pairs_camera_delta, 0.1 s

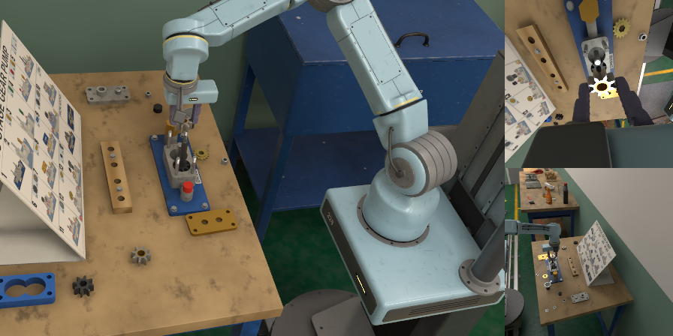R -161 -104 1386, -18 70 69, 94 -8 32, 36. Camera 1071, 17 -70 -69

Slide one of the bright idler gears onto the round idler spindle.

position x=-5 y=+21 z=+21 rotation rx=+0.0 ry=+0.1 rz=+0.0 grip=-36
